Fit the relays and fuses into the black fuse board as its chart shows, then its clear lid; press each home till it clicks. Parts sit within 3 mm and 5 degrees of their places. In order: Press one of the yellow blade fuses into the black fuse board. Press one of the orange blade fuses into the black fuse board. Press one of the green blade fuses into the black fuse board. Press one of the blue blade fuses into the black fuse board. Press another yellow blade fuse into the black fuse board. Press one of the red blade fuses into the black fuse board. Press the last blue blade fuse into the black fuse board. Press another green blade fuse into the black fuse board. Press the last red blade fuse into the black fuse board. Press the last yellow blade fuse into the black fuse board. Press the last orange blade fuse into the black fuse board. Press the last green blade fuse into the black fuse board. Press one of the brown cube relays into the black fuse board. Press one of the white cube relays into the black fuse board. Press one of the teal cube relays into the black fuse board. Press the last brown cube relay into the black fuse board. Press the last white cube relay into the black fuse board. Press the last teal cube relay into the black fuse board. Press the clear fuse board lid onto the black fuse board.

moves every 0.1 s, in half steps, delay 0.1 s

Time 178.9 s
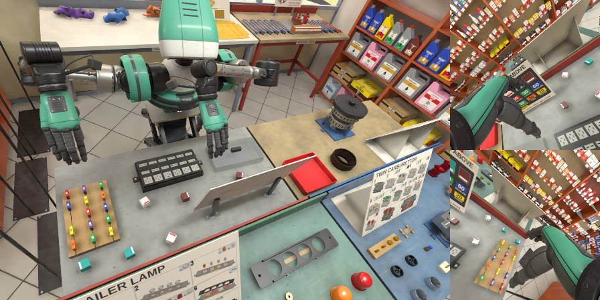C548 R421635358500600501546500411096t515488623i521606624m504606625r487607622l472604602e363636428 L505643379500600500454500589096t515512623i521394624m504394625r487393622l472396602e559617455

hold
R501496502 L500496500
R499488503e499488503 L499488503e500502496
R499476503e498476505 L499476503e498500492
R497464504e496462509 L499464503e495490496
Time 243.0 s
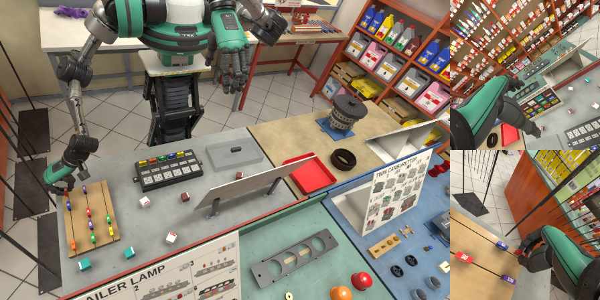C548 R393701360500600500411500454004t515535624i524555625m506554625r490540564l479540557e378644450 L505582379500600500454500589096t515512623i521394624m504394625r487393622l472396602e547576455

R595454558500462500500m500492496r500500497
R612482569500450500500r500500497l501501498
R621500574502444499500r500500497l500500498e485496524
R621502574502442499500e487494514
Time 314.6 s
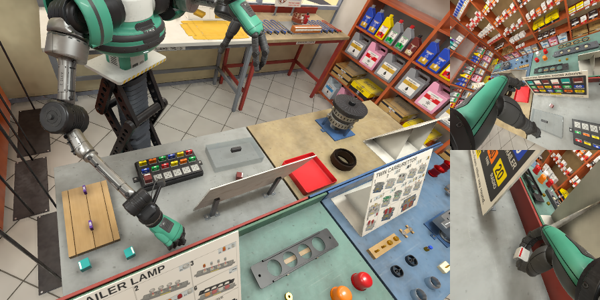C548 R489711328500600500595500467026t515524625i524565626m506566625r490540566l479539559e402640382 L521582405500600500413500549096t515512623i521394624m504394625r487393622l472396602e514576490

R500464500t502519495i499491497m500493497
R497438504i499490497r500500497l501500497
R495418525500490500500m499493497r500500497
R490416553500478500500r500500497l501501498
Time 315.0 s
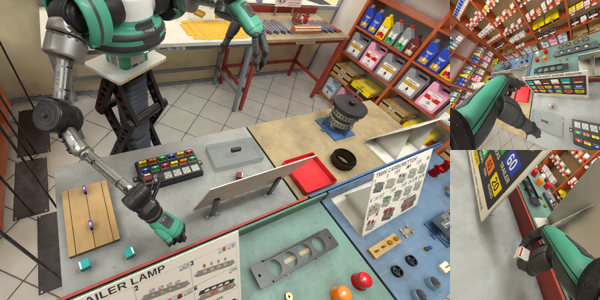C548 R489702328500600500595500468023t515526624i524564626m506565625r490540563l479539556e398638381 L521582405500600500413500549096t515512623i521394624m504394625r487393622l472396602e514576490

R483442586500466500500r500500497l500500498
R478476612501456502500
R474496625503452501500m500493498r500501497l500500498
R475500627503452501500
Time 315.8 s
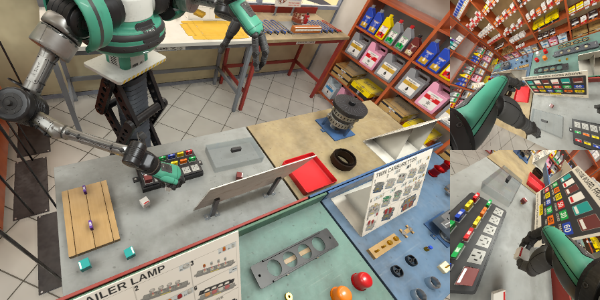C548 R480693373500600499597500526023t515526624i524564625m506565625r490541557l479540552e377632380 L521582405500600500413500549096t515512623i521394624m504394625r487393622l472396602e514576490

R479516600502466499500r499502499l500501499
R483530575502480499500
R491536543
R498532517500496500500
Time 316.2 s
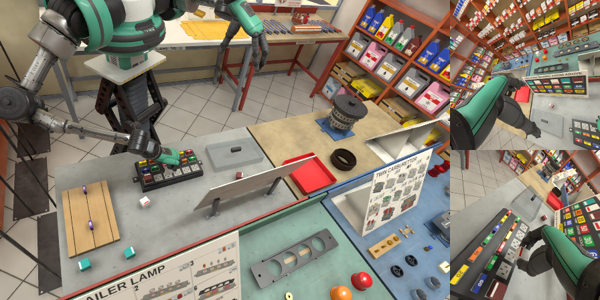C548 R476698392500600500589500545023t515526624i524564625m506565625r490543556l478542551e374633383 L521582405500600500413500549096t515512623i521394624m504394625r487393622l472396602e514576490

R500522504
hold
R500500500
hold
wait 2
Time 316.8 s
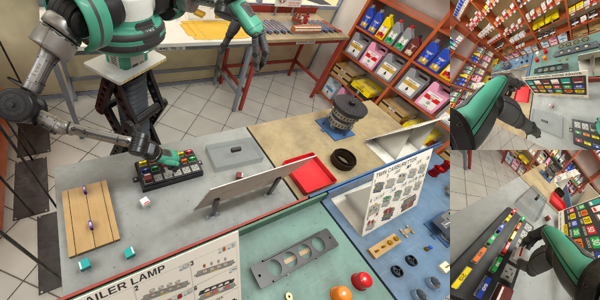C548 R476700392500600499589500546023t515526624i524564625m506565625r490543556l478542551e374634383 L521582405500600500413500549096t515512623i521394624m504394625r487393622l472396602e514576490

R499502498502508499500
R499504498504514498500
R499506498504512498500
R500508500
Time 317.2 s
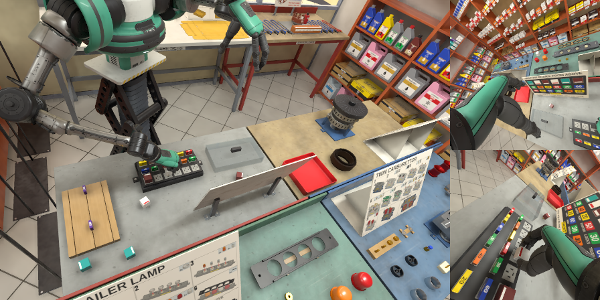C548 R476701392501600501591499541023t515526624i524564625m506565625r490543556l478542551e373634384 L521582405500600500413500549096t515512623i521394624m504394625r487393622l472396602e514576490

R500512500
R501514502
R500510500
hold
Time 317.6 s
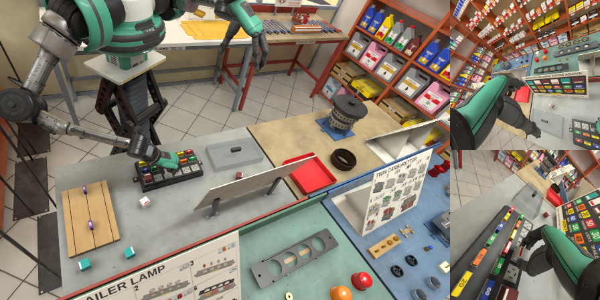C548 R476703392501600502592498539023t515526624i524564625m506565625r490543556l478542551e373635385 L521582405500600500413500549096t515512623i521394624m504394625r487393622l472396602e514576490

hold
R498506501t503527491i497486495m500489495r500500501l500500501
R498510501t504535486i497481493m499485493
R498516501t505535485
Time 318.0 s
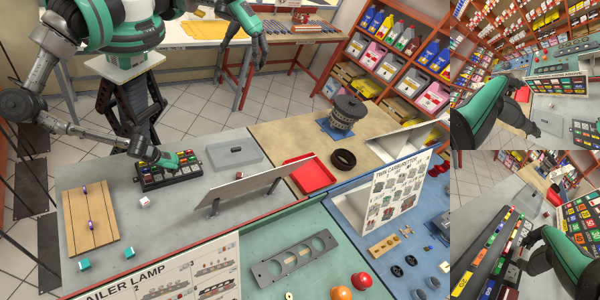C548 R476704392501600501592498539022t515527624i523563625m507564624r490543556l478542551e373636385 L520582405500600500413500549096t515512623i521394624m504394625r487393622l472396602e514576490

R500520500t505536486i497481493m499485494r500500499
R498526501
R498528501
R498524501
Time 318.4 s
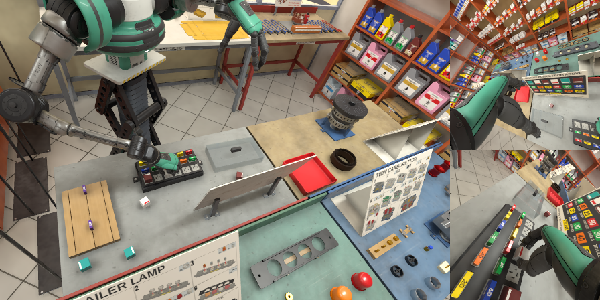C548 R476706392502600501592498539022t515527624i523563625m506564624r490543556l478542551e374636386 L520582405500600500413500549096t515512623i521394624m504394625r487393622l472396602e514576490

R498522501
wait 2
R498512501t502519494i499490497m500492497
R498506501t500501500i500500501m500499500
R500502500t500499500i500501500m500501500
R498498501t500499500i500502500m500502500
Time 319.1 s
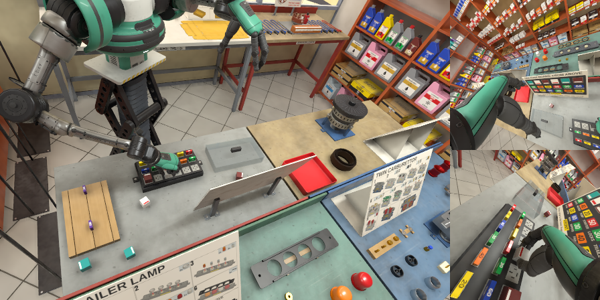C548 R476705392502600501592498539023t514526624i523564626m506564624r490543556l478542551e374636386 L520582405500600500413500549096t515512623i521394624m504394625r487393622l472396602e514576490

R498490501498500501500t500499500m500502500
R498480496496502502500t500498500i500502500m500503500
R495464478496508502500t500493500i500508500m500508500r500499504l501498502
R489454454498522501500t500491500i500513500m500511501l500499503
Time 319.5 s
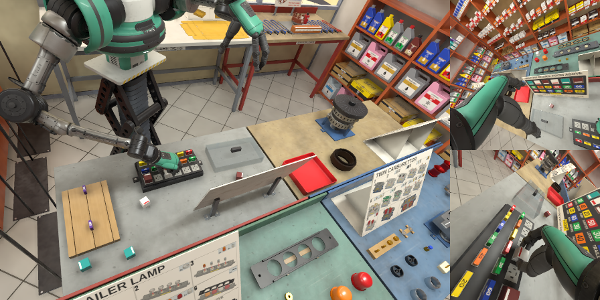C548 R476704392501600500592499539028t514523624i523566626m506567625r490543556l478542551e373635385 L521582405500600500413500549096t515512623i521394624m504394625r487393622l472396602e514576490

R484466427500554500500i500511499r500498507l501499505
R481486413502584499500i500505499m500504500l501499503e460504528
R480498411500602500500t501499500r500501503l500500502e469540557
R478500412500606500500i500499500r500500502l500500502e487564577
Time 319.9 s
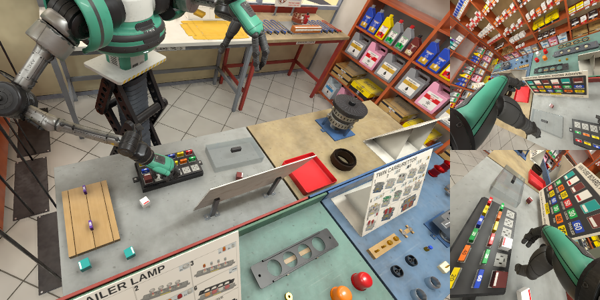C548 R473697376500600501600500496048t514515624i523579625m506578625r490541563l478540556e366634388 L521582405500600500413500549096t515512623i521394624m504394625r487393622l472396602e514576490

R479500414498608501500r500500502e510576583
R480502416498608501500e535576579
R482502415496608502500r500499501l501500501e558570566
R482500415496608502500e579560551
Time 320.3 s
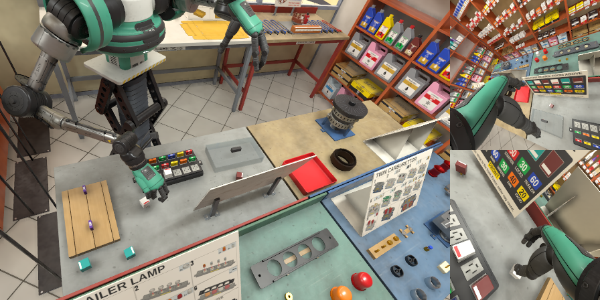C548 R469697360500600501576500435048t515515624i523578625m506578625r490541565l478540558e368645400 L520582405500600500413500549096t515512623i521394624m504394625r487393622l472396602e514576490

R482500415498608501500e595548533
R482500415498608501500l500499501
R483500416498608501500
R483500416499608503500
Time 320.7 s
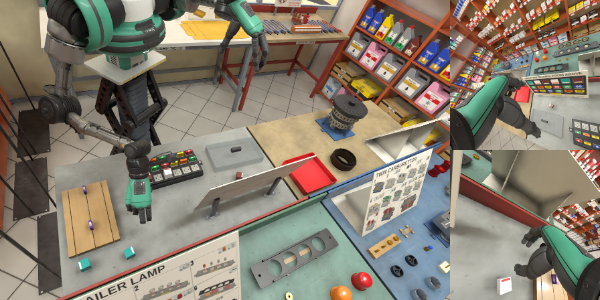C548 R464697342501600501509501400048t515515624i523578625m506578625r490540566l479539559e386655408 L520582405500600500413500549096t515512623i521394624m504394625r487393622l472396602e514576490

R483498416499606503500
R484500415499602503500
R485510417499586503500
R486520423499564503500
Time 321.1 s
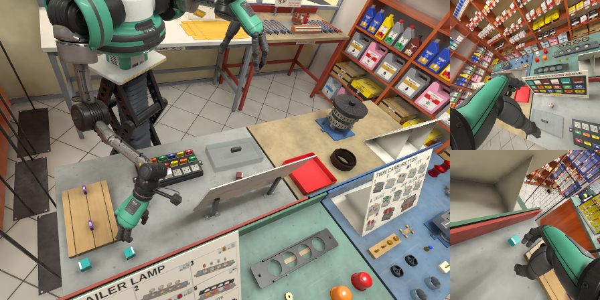C548 R460698324501600500439501421048t515515624i523578625m506578625r490540566l478539560e412653402 L521582405500600500413500549096t515512623i521394624m504394625r487393622l472396602e514576490

R489530449498536501500
R493532479
R499522498
R501508502
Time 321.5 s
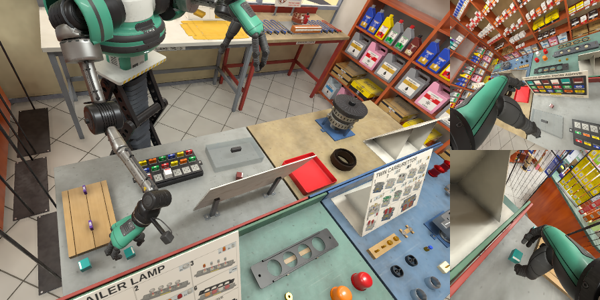C548 R458703313500600500418500443048t515515624i523578625m506578625r490540566l479539560e424644394 L521582405500600500413500549096t515512623i521394624m504394625r487393622l472396602e514576490

R503500501500500500500
R501500502
R500502500t500503500i500498500m500498500
R498512501t500505500i500496500m500495500
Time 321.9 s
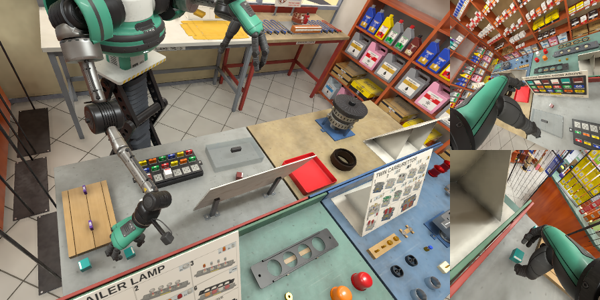C548 R458704313500600500418500443048t515515624i523578625m506578625r490540566l479539560e425644393 L521582405500600500413500549096t515512623i521394624m504394625r487393622l472396602e514576490

R496522500500502500500t500505500i500496500
R496528500t500505500i500496500m500495500
R498528501t500504500i500496500m500495500
R500522500t500504500i500496500m500495500
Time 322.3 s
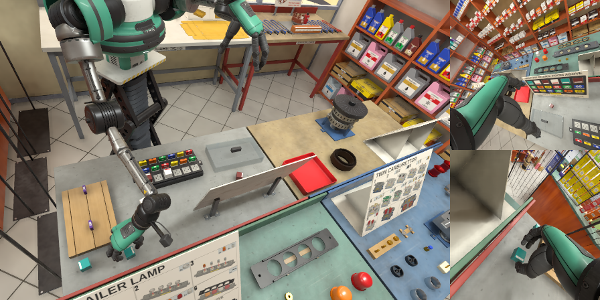C548 R457708313500600500417500444038t515520624i523573625m506573625r490540566l479539560e425643393 L521582405500600500413500549096t515512623i521394624m504394625r487393622l472396602e514576490

R498514501t500504500i500496500m500495500
R500506500t500504500i500496500m500495500
Rt500504500i500496500m500495500
Rt499500500i500496500m500500501
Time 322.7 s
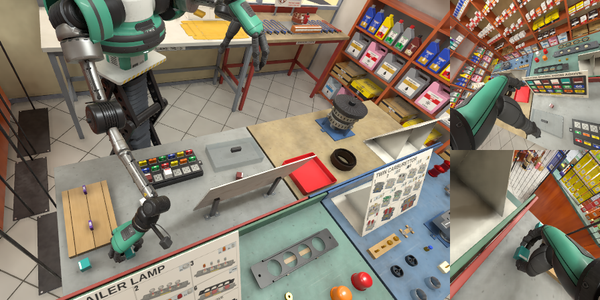C548 R457712313500600500417500444028t516525624i523568625m506566625r490540566l479539560e426643393 L521582405500600500413500549096t515512623i521394624m504394625r487393622l472396602e514576490

Ri500496500m500501500
Rt500502499i500501500m500499499
Rt501510498i500499499m500495498r500500499l500500499
R498496501t502516497i499496499m500492498r500500497l501500497
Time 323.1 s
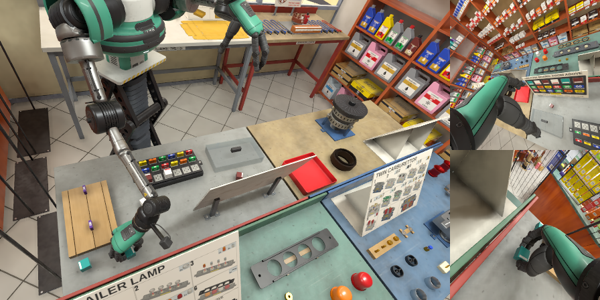C548 R457712313500600500417500444026t515524624i523565625m506566625r490540566l479539560e426643393 L521582405500600500413500549096t515512623i521394624m504394625r487393622l472396602e514576490

R498488501t502518495i499492498m499491497
R500460500m499490497r500500497l501501497
R502434504500498500500i499491497m499490496r500500497l501501497
R505420527500482500500t501516496i499491498m500490496e457532521
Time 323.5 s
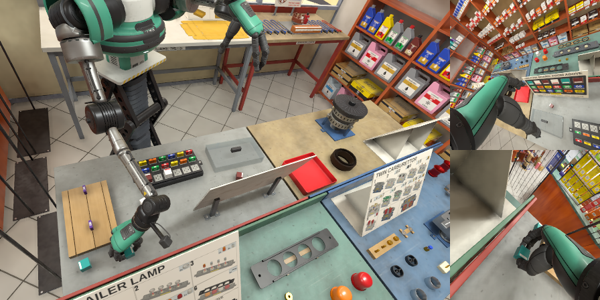C548 R457709313500600500417500444023t516528624i523566625m506565626r490540563l479539556e425644393 L521582405500600500413500549096t515512623i521394624m504394625r487393622l472396602e514576490

R509420554500466500500r500500497l500500498
R512442586501446502500
R515474617501430502500r500501497l500500498
R517496634501420502500
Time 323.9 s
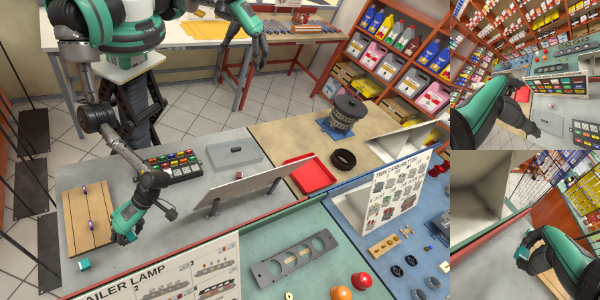C548 R459693323500600499432500427023t516527624i523565625m506564625r490540559l479540553e413652401 L521582405500600500413500549096t515512623i521394624m504394625r487393622l472396602e514576490

R520500639502416499500e385528561
R520500639502416499500r500501499l500501499e389510548
R519502637503416501500e395498538
R521502636503418501500e405486526
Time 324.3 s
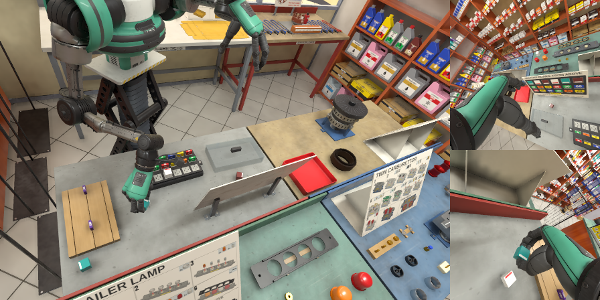C548 R463693351500600499483499402023t516527624i523565625m506564625r490541557l479540552e391658414 L521582405500600500413500549096t515512623i521394624m504394625r487393622l472396602e514576490

R520504635502420499500t500517495r499501499l500501499e413478515
R518512622502434499500e433480511
R515524601502454499500
R510536565502476499500
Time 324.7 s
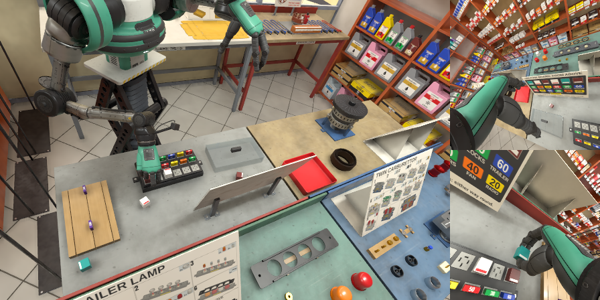C548 R466693377500600499536499407023t515527624i523565625m506565625r490542556l478541551e374655418 L520582405500600500413500549096t515512623i521394624m504394625r487393622l472396602e514576490

R504540529502490499500
R500530509
hold
R500502500500500500500
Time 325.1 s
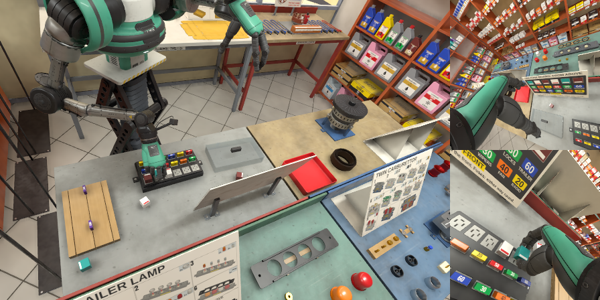C548 R468700386500600500546500411023t515527624i523565625m506565625r490542556l478542551e371655420 L521582405500600500413500549096t515512623i521394624m504394625r487393622l472396602e514576490

hold
hold
R496500502
R495502503500500496500
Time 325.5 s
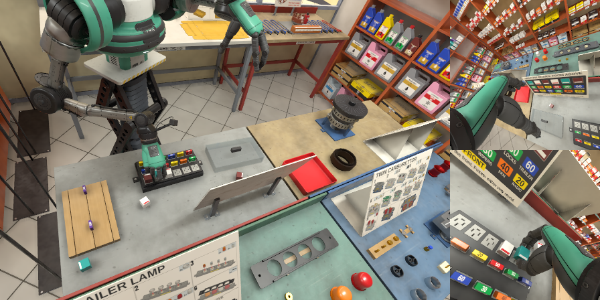C548 R468701386500600500546500411023t515527624i523565625m506565625r490542556l478542551e371655420 L521582405500600500413500549096t515512623i521394624m504394625r487393622l472396602e514576490

R495506503
R496508502
R498512501
R500514500
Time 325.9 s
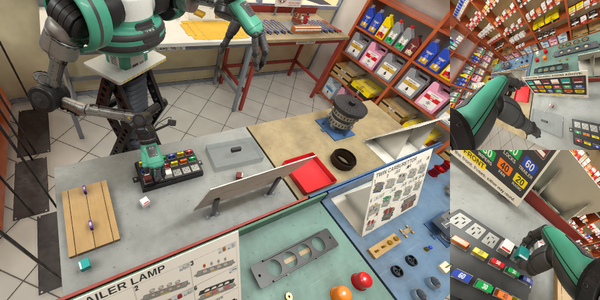C548 R467702386502600500546499411023t515527624i523565625m506565625r490542556l478542551e369654421 L520582405500600500413500549096t515512623i521394624m504394625r487393622l472396602e514576490

R500512500
hold
hold
R500506500
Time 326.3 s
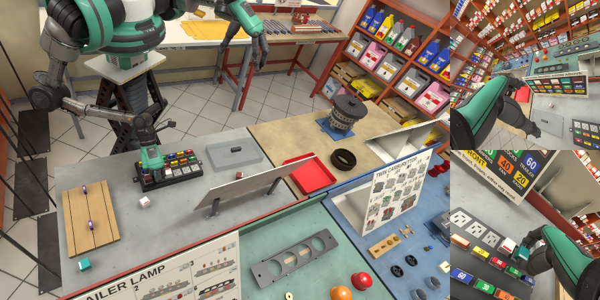C548 R467704386502600500546499411023t515527624i523565625m506564625r490542556l478542551e369654422 L521582405500600500413500549096t515512623i521394624m504394625r487393622l472396602e514576490

R500510500t503527491i499488496m499487495r500501500l500500501
R498516501t504535486i498484494m499483492
R498520501t504535485i498483494m499482492
R498524501t504536485l501500500
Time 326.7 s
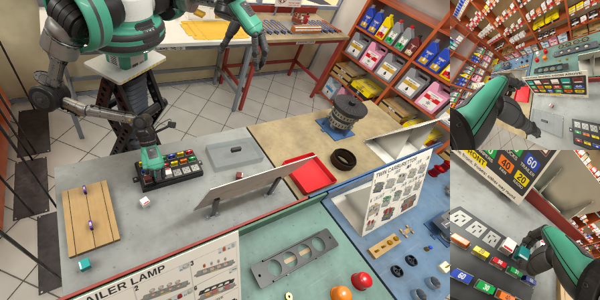C548 R467705386503600499546498411022t515527624i523564625m506564625r490543556l478542551e369654422 L520582405500600500413500549096t515512623i521394624m504394625r487393622l472396602e514576490

R498528501
hold
R498520501
hold
hold
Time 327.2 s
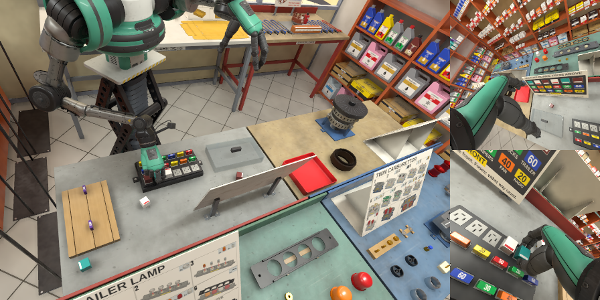C548 R467706386503600499546498411022t515528624i523564625m506564625r490543556l478542551e370654422 L520582405500600500413500549096t515512623i521394624m504394625r487393622l472396602e514576490

R497512499t502519495i499492498m500491497
R497504499t501500500i500499500m500499500
R500500500t500499500i500501500m500501500
R500496500t500499500i500501500m500501500
R501490502501500502500t500499500i500502500m500502500
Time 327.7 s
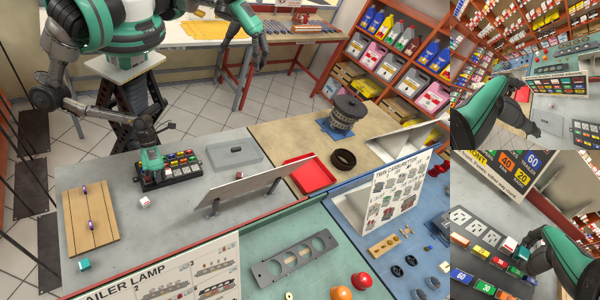C548 R467706386502600500546499411026t515525624i524566625m506565625r490543556l478542551e369654422 L521582405500600500413500549096t515512623i521394624m504394625r487393622l472396602e514576490

R504480503500500504500t500498500i500503500m500503500
R522464504500498504500t500492500i500509500m500508500r500499502l500499501e524508485
R548454509499492503500t500490500i500511500m500511500r500498506l501497503e543512479
R585466516500478500500t500493500i500508500r500500505l501498505e569518472
